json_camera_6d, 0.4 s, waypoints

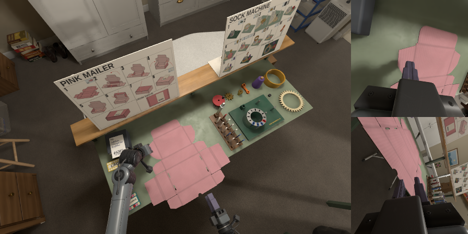R 171 408 815, -39 -73 56, 14 -65 -75, 25. L -145 178 876, 22 2 98, 85 -50 -18, 0. Base. Head 0 68. Camera 943, 0 -37 -93
{"right": {"position": [0.171, 0.408, 0.815], "rotation": [-0.910, 0.210, -0.357, 0.143, -0.649, -0.747], "gripper": 0.025}, "left": {"position": [-0.145, 0.178, 0.876], "rotation": [-0.482, -0.866, 0.129, 0.848, -0.499, -0.179], "gripper": 0.000}, "base": [0.000, 0.000, 0.000], "head": [0.000, 1.187]}

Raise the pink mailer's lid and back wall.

{"right": {"position": [0.133, 0.440, 0.832], "rotation": [-0.892, 0.415, -0.181, 0.007, -0.387, -0.922], "gripper": 0.025}, "left": {"position": [-0.153, 0.151, 0.889], "rotation": [-0.496, -0.865, 0.070, 0.825, -0.495, -0.272], "gripper": 0.000}, "base": [0.000, 0.000, 0.000], "head": [0.002, 1.187]}
